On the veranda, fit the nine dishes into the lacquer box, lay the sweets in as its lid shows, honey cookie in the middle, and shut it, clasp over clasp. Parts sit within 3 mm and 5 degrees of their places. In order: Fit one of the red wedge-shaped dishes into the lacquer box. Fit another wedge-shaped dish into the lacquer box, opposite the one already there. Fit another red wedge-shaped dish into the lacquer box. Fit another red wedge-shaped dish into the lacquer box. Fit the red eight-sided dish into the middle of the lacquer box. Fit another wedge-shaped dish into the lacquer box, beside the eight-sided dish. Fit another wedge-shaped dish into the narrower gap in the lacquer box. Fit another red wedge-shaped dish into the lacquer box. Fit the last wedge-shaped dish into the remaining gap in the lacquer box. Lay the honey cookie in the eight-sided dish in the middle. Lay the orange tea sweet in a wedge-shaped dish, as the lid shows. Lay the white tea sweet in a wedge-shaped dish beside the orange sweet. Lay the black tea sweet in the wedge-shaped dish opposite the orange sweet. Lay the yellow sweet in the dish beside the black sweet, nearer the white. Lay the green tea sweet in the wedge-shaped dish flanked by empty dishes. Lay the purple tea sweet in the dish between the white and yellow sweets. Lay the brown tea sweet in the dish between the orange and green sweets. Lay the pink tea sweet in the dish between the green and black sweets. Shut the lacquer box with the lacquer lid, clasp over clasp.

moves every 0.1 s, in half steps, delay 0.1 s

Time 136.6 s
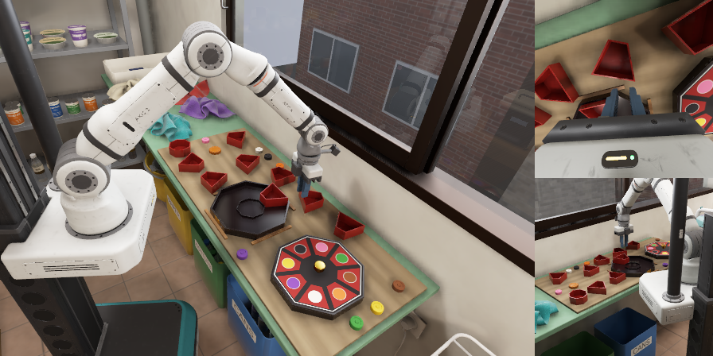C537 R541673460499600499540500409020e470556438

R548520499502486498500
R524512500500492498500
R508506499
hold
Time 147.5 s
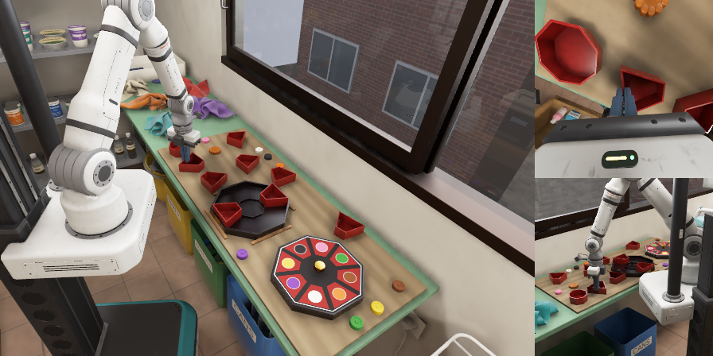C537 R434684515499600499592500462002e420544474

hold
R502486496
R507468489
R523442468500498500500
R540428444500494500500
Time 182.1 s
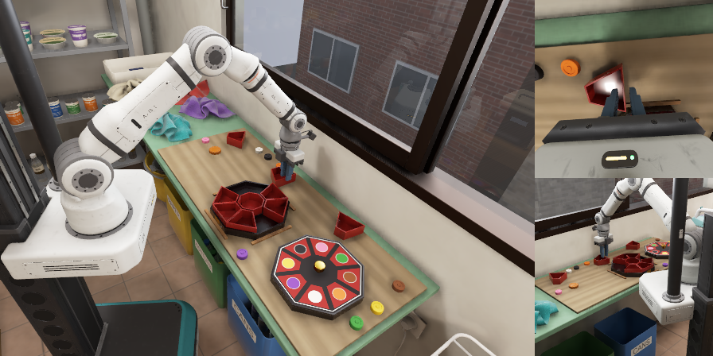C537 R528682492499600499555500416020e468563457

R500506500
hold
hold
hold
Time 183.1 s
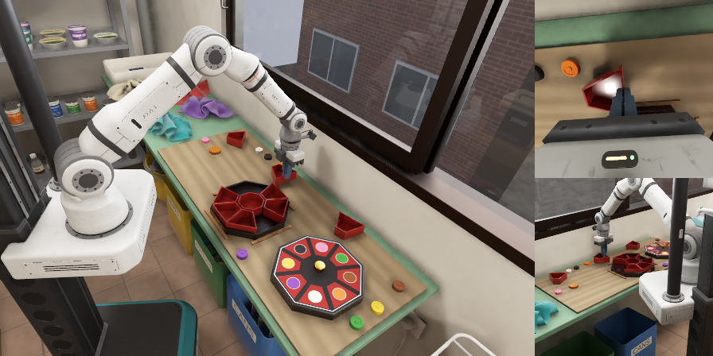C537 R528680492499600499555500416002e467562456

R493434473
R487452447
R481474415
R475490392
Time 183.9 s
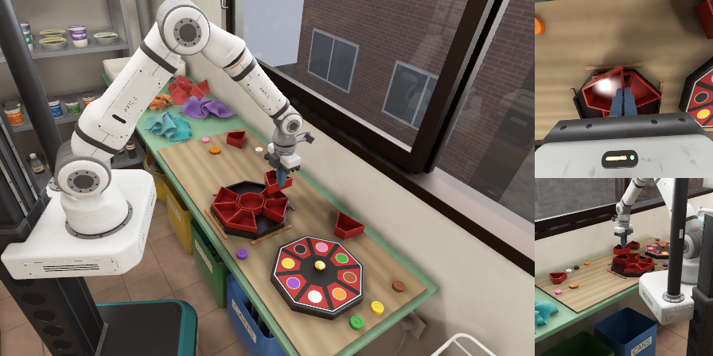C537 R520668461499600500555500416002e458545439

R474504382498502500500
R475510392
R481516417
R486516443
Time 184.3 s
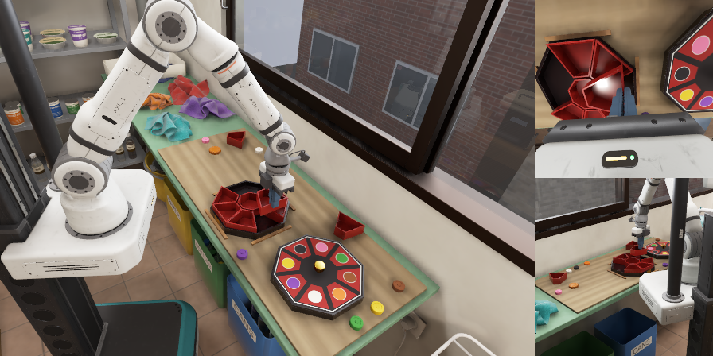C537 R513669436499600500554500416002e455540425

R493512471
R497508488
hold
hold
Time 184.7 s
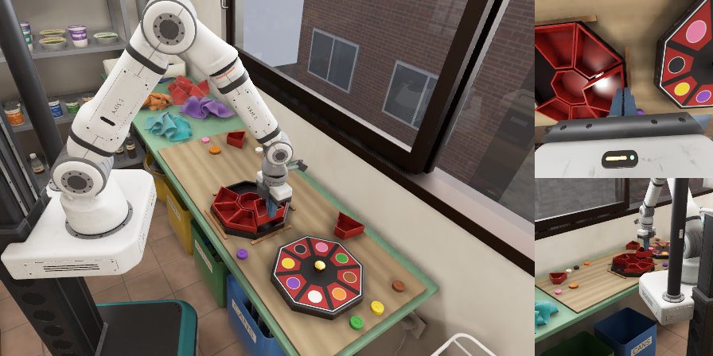C537 R512671432499600499554500416002e456540424

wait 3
R500502500
R500506500
R500510500
R500512500
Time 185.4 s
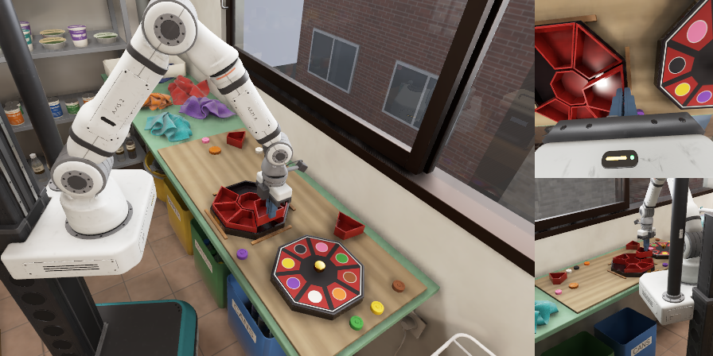C537 R512672432499600499554500416002e456540424

R500512500
R500512500
R500512500
R498512502
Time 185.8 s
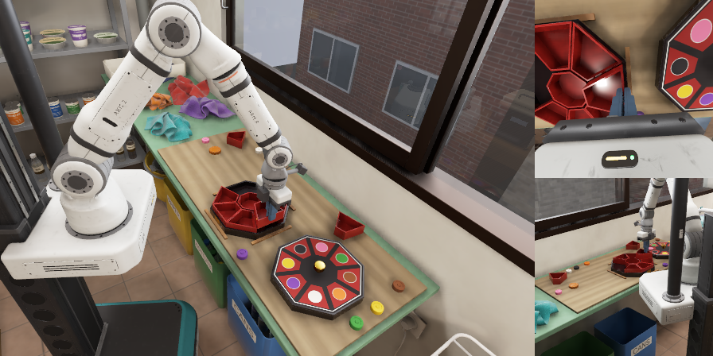C537 R512675432499600499554500416002e458542424

R498510502
R498510500
R500512500
R500512500
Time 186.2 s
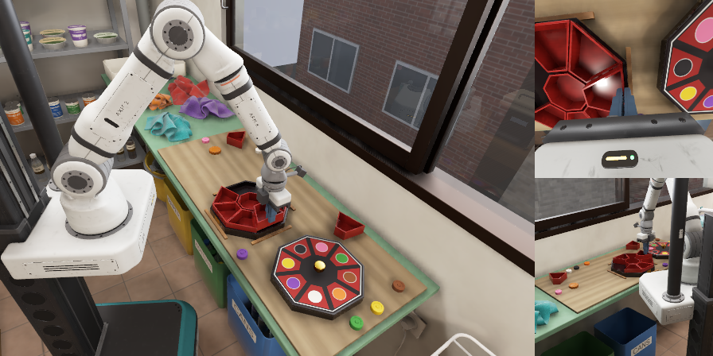C537 R512677432499600499554500416002e460543424

R500512500
R500510498
R500512498
R500512500
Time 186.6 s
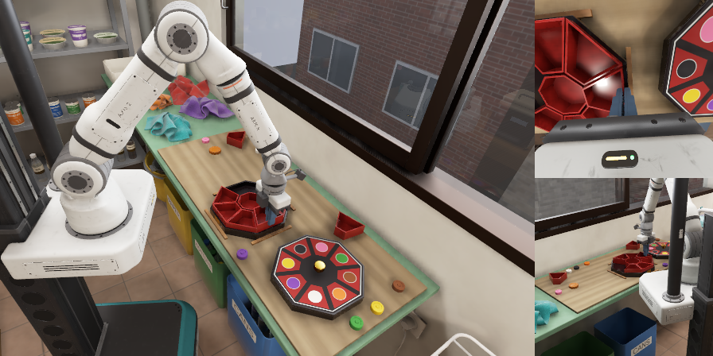C537 R512680432499600499554500416002e462545425

R500510500
R500508500
hold
R500502500
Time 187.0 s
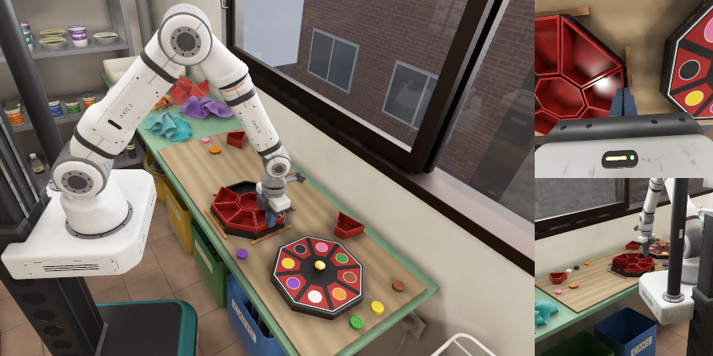C537 R512682432499600499554500416002e463546425

hold
hold
R500500500500500500511
hold
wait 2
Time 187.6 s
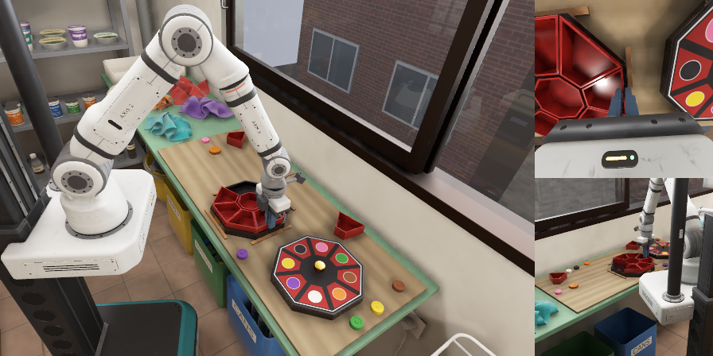C537 R512682432499600499554500416010e463546425

hold
hold
R500484500
R500468500
R504454500
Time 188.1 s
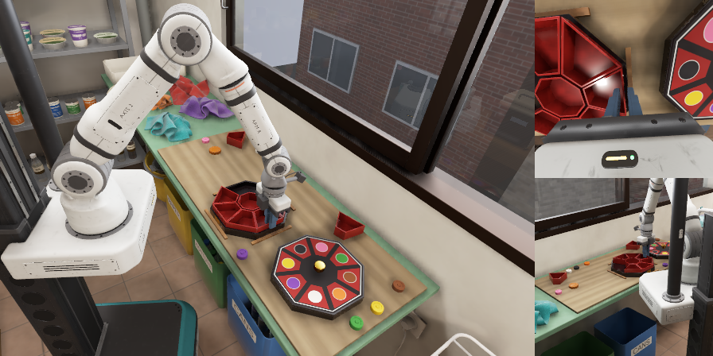C537 R513680432499600499554500416013e463545425

R512452501500500500507
R540464500500502500500
R572482501500504500500
R600496500500506502500
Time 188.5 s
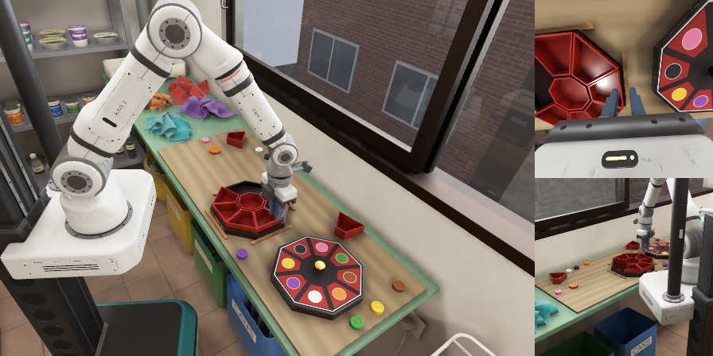C537 R518672432500600499553500415020e459542424

R619500500500506500500
R625500499500506500500
R625500499500506498500
R627502501502508498500
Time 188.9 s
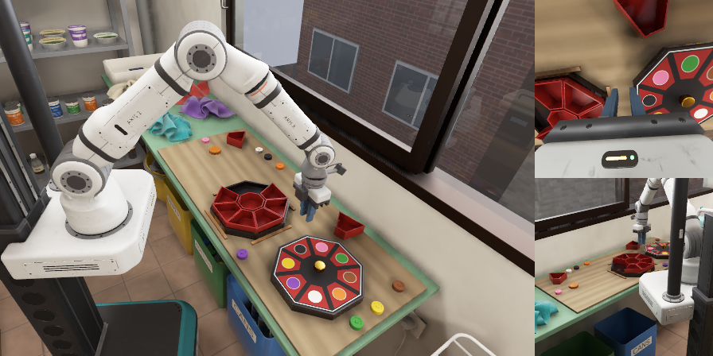C537 R542672432498600499550500413020e470552424

R625502501502508498500
R621510500500506500500
R611516501500506498500
R587522501500504498500
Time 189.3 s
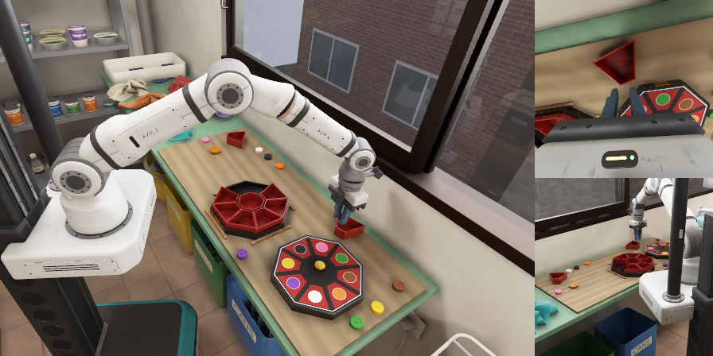C537 R567673431498600500545500411020e484570423

R558520500
R530514499500502498500
R512508501
hold
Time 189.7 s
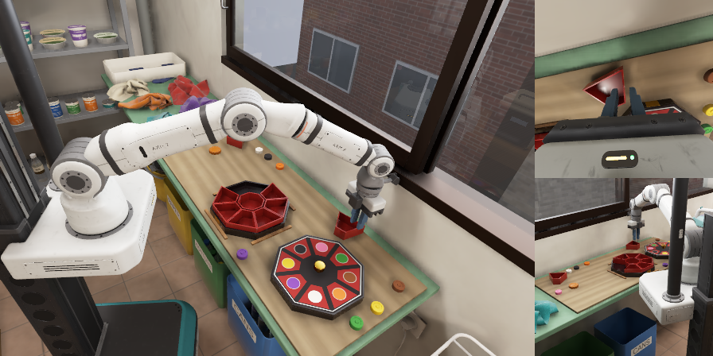C537 R578677431499600500543500410020e491586423

hold
hold
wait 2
R500510500
R500522500
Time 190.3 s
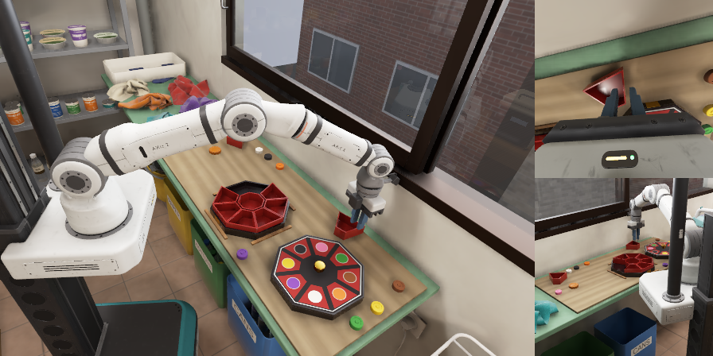C537 R578677431499600500543500410020e492586423

R498532500
R500532500500500500480
R498526500
R500518500
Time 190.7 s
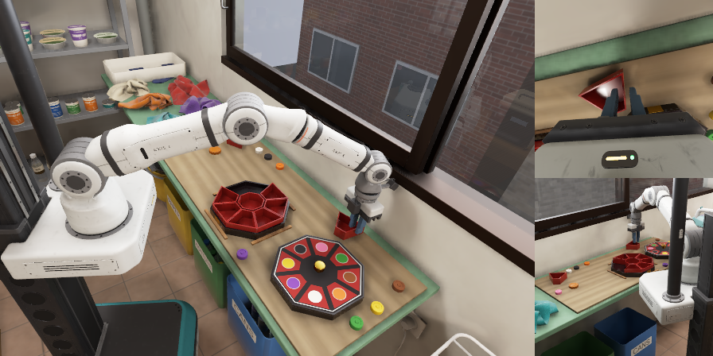C537 R578682431499600500543500410020e493589424

hold
hold
hold
hold
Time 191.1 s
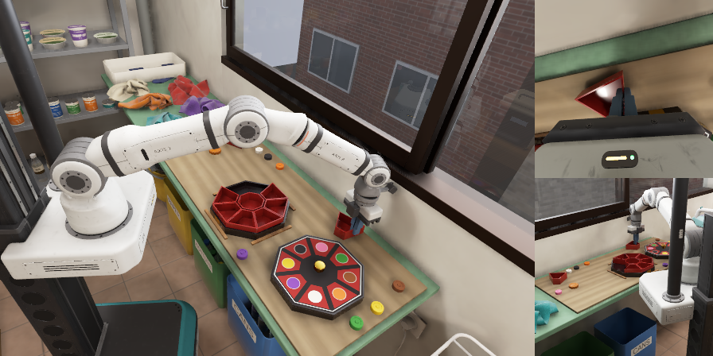C537 R578685431499600500543500410002e493590424

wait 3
R496486500500498500500
R488470505500496500500
R467446515500486500500
R445432530500476500500
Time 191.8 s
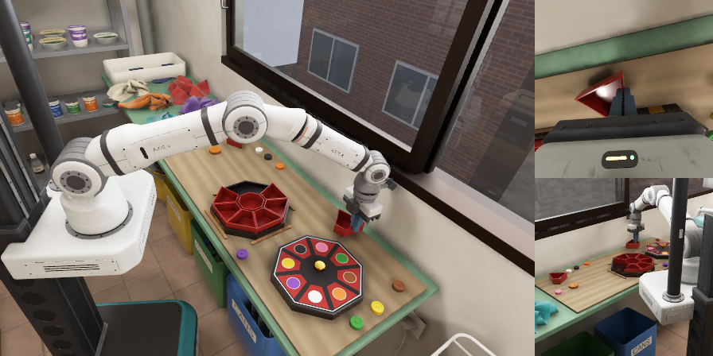C537 R576681432499600500545500411002e492588424

R420432542500466500500
R403448550500458500500
R393470555500454502500
R393486555500454502500
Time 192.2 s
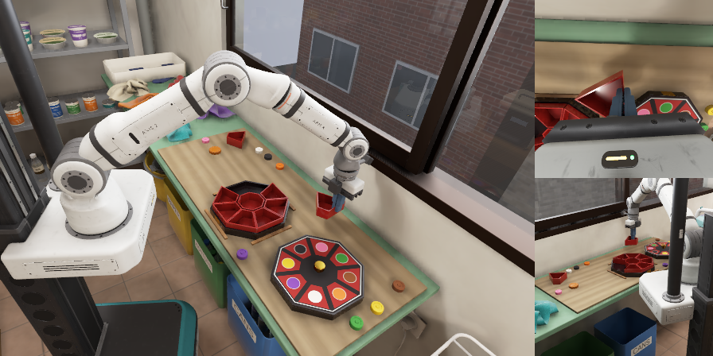C537 R560669441500600499567499426002e482567428

R393496555500454502500
R393500555500454502500
R393500555500454500500
R393498555500454500500
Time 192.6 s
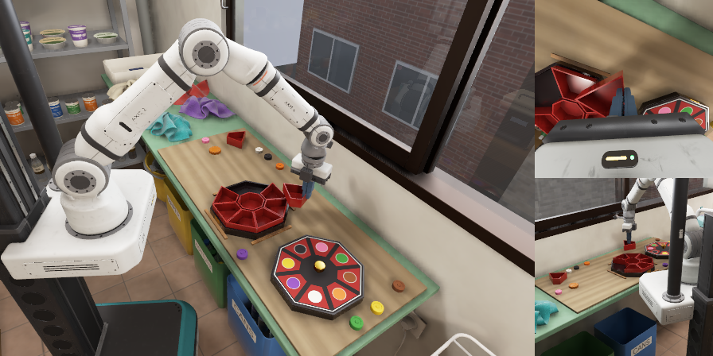C537 R535668454500600499589500455002e466551435

R393498555500454502500
R393498555500454502500
R395500555500454502500
R395500555500456500500
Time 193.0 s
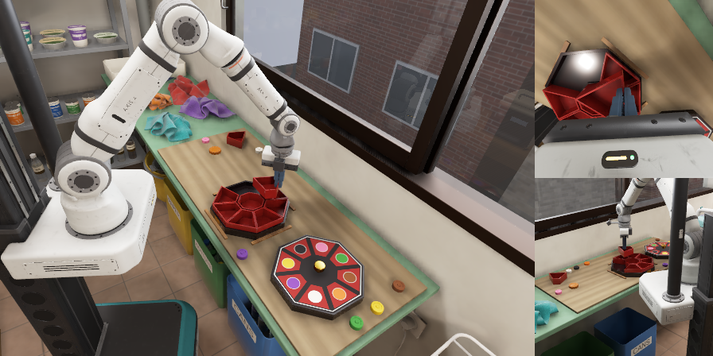C537 R516668465500600499598500483002e458544439

R401506550500458500500
R412512545500462502500
R435516533500470502500
R458516522500482502500
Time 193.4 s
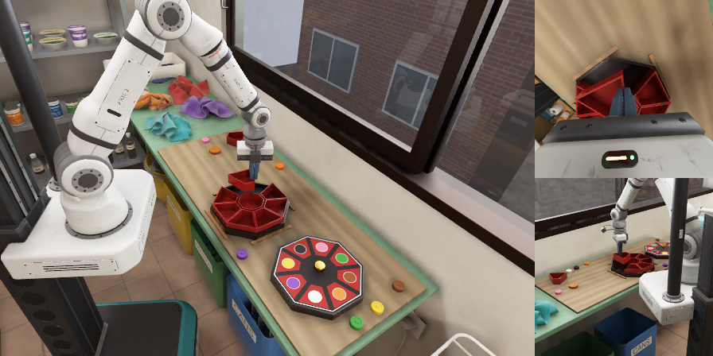C537 R497670475500600499599500512002e448540444

R479512512500490500500
R492506505
R498502500
hold
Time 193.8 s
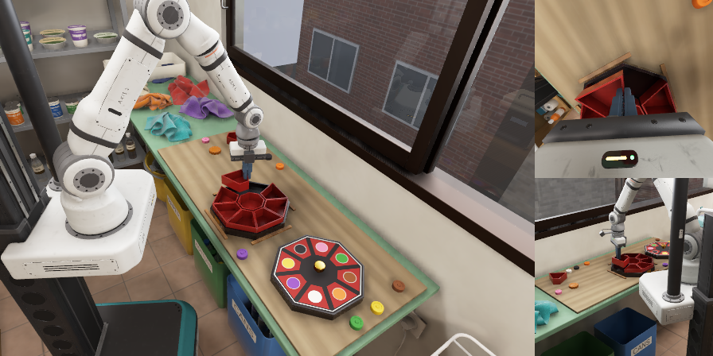C537 R493672477500600499598500518002e446540447

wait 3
R500502500
R500506500
R500510500
R500512500
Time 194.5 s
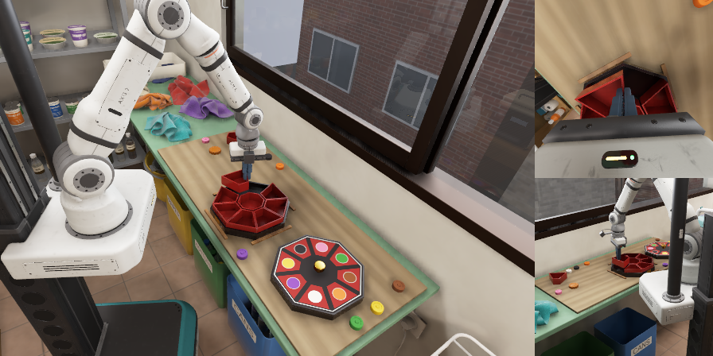C537 R493673477500600499598500518002e447540447

R500512500
R500512500
R500512498
R500512498
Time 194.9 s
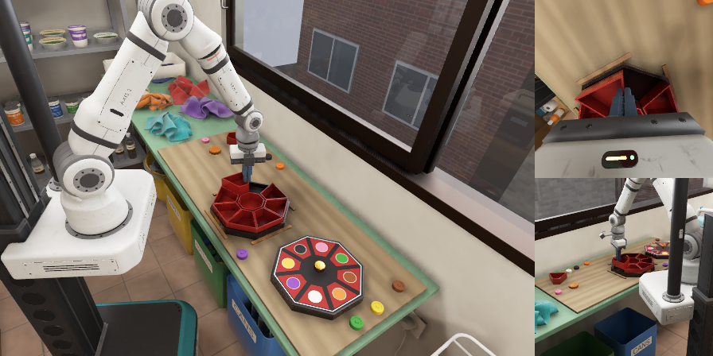C537 R493675477500600499598500518002e448541448

R500510500
R500510500
R500510500
R500512498
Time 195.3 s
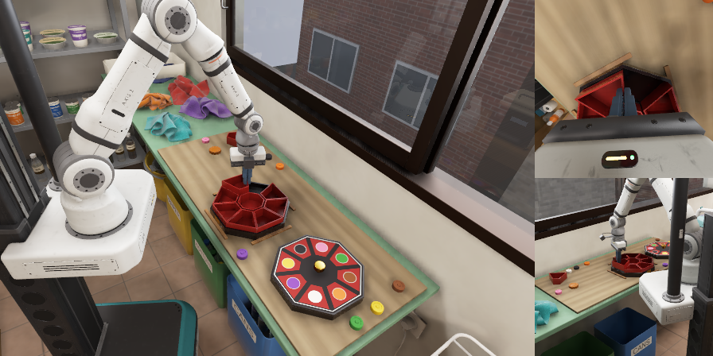C537 R493678477500600499598500518002e449543449

R500512500
R500512500
R500512502
R500512500
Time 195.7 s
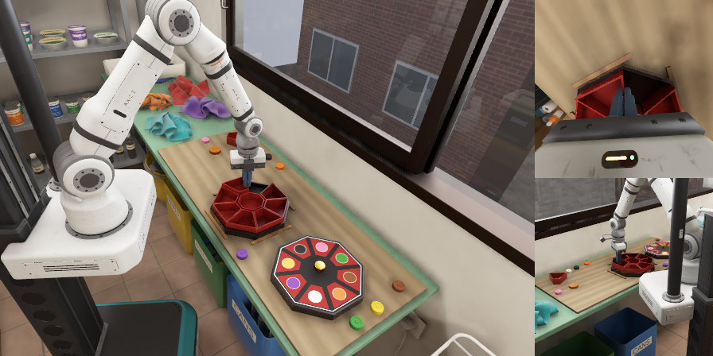C537 R493680477500600499598500518002e451544450

R500510500
R498508500
R498506500
R500504500
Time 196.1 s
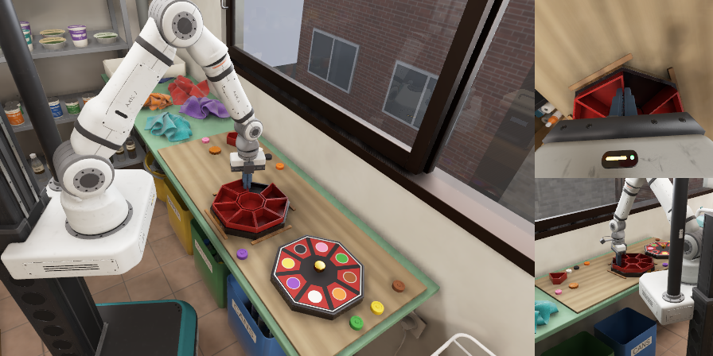C537 R493683477500600499598500518002e452545451

hold
hold
R500500500500500500511
hold
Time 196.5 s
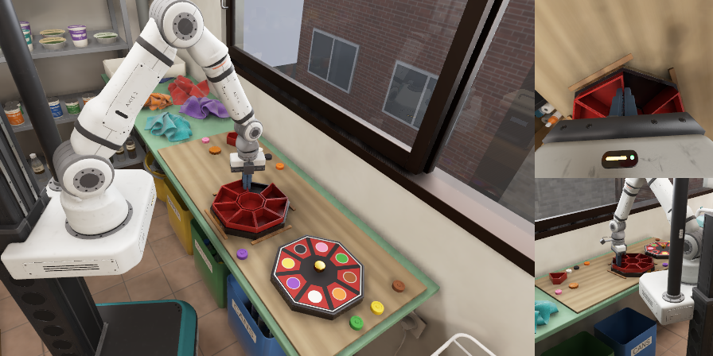C537 R493683477500600499598500518002e452545451

hold
hold
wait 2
R500486500
R500470500
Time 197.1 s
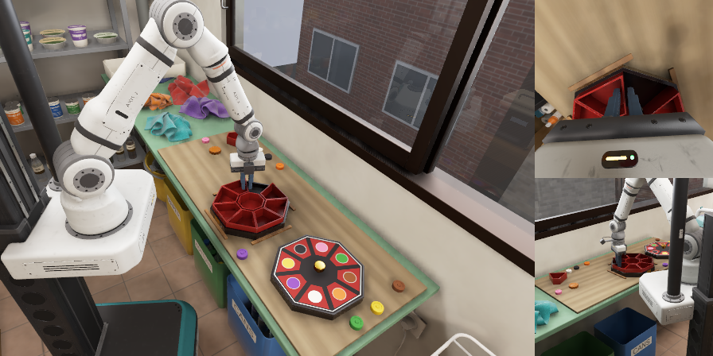C537 R493683477500600499598500518013e452545451

R500454500
R498448504500502500507
R496460524500504500500
R495476551500506500500
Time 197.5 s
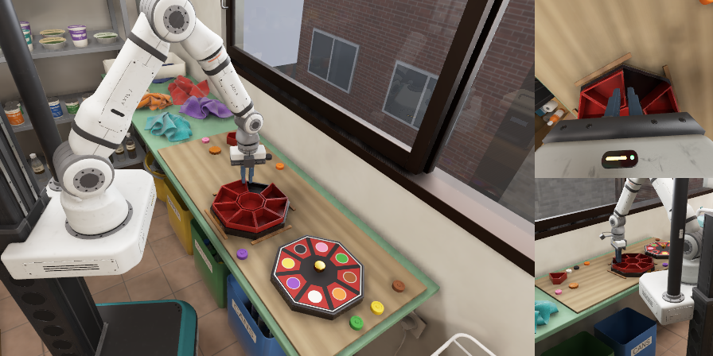C537 R493675478500600499598500517013e448541448

R492492583500508500500
R489498604500510502500
R488502616500512502500
R488500622500514500500
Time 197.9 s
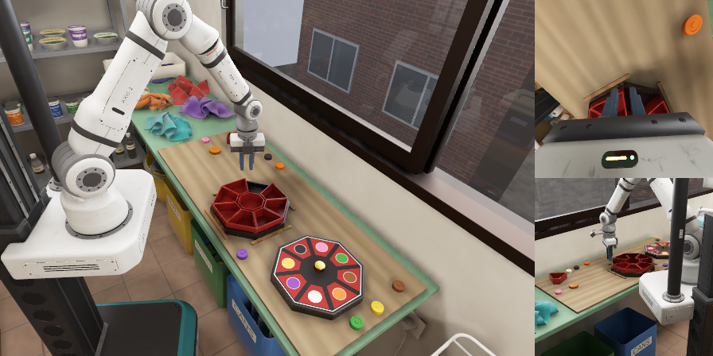C537 R492672493500600499599500512020e446543455

R488500622502514500500
R486500622502512500500
R486500620502512500500
R488500620500512500500
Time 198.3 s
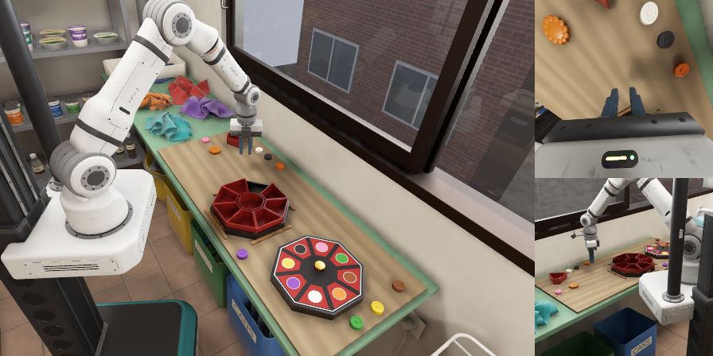C537 R490672518500600499600500502020e445550467

R488500620500512500500
R488504620502512500500
R488510614502512500500
R488516602502512500500
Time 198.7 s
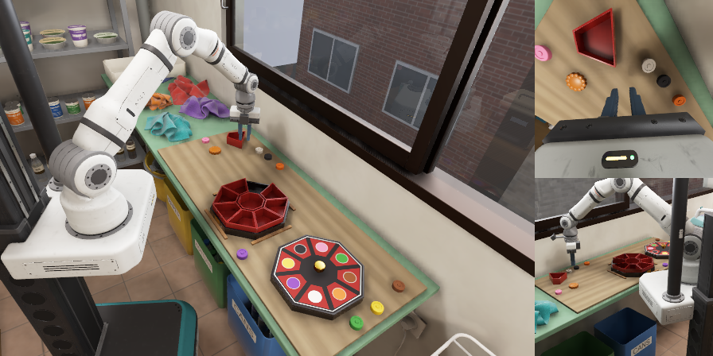C537 R488672543500600499600500494020e444562481

R492520577502510500500
R495520551
R498514524500502500500
R501506510
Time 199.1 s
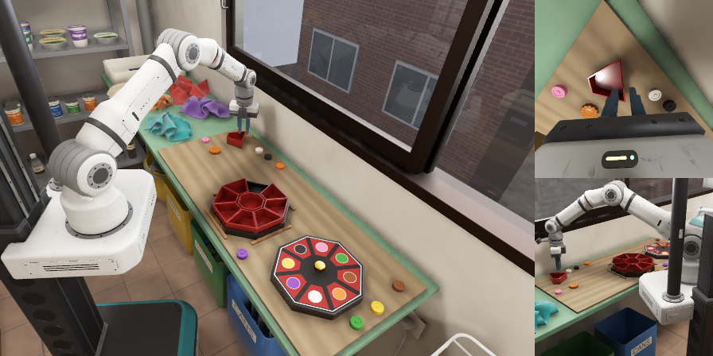C537 R486676559500600499599500487020e444574490

R500502502
hold
hold
hold
hold
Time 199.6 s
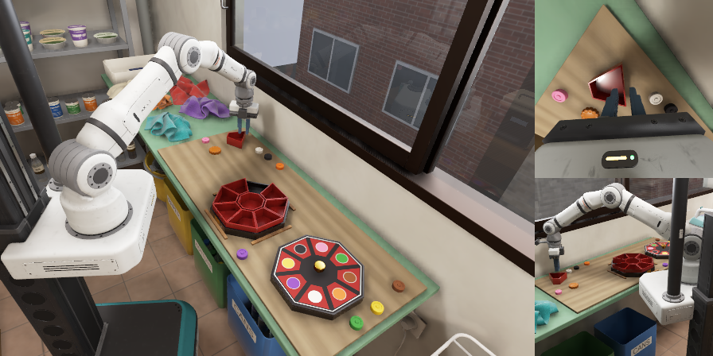C537 R486677561500600499599500487020e444576491

R500510500
R500520500
R500530500502498500500
R500530500502498500480
R500526498
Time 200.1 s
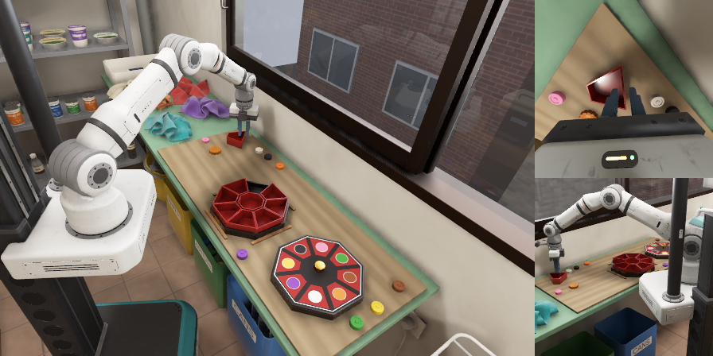C537 R487680561500600500599500487020e444577492

R500516500
R500506500
hold
hold
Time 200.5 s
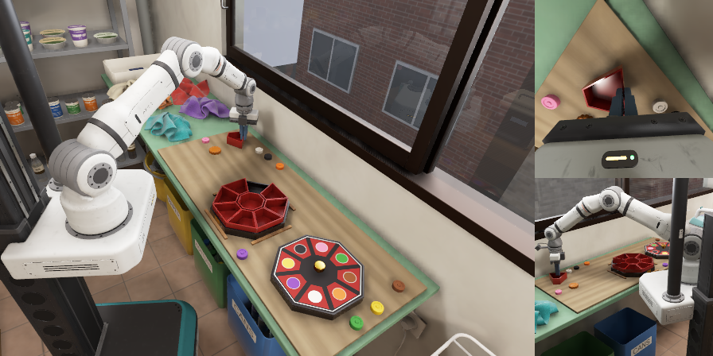C537 R487684561500600500599500488002e445579492

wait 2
R500486496500498500500
R503466486500494500500
R510440459500478500500
R517426430500462500500
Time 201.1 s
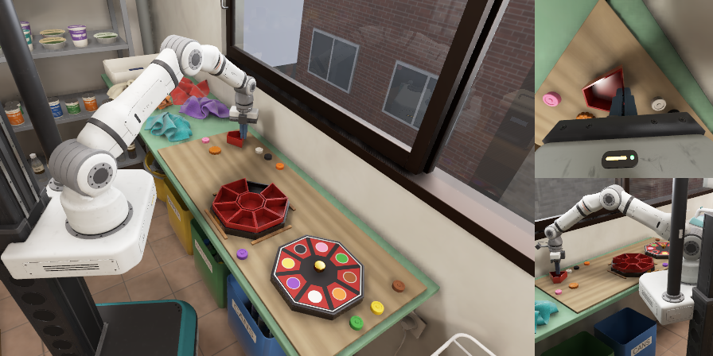C537 R487681560500600500599500489002e444576491

R524432403500446500500
R529452386498436500500
R530476378498432500500
R532490376498432500500
